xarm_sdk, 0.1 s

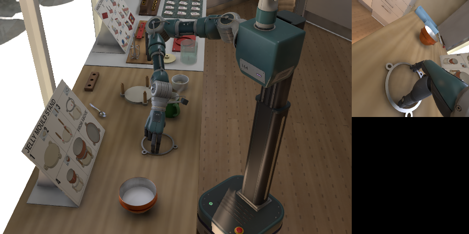R 457 -138 13, 7 -4 -100, 72 70 2, 95, tips 16 -7 124, 23 103 125, 6 102 126, -10 41 66, -22 39 59. Base. Camera 1177 898 1168, -48 -61 -63, -79 61 2
arm.set_servo_cartesian([456.5, -137.9, 13.4, 178.8, 4.1, 134.0])
arm.set_gripper_position(842)
arm.move_thumb(15.5, -7.4, 124.5)
arm.move_index(23.2, 103.4, 125.1)
arm.move_middle(6.4, 102.0, 126.1)
arm.move_ring(-10.0, 40.6, 66.0)
arm.move_little(-21.6, 39.3, 59.4)
base.move(0.0, 0.0, 0.0)

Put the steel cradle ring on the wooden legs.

arm.set_servo_cartesian([456.5, -138.9, 10.7, 179.1, 4.1, 133.9])
arm.set_gripper_position(850)
arm.move_thumb(16.6, -18.4, 120.5)
arm.move_index(24.2, 107.4, 124.1)
arm.move_middle(5.4, 115.0, 124.0)
arm.move_little(-21.4, 39.3, 59.5)
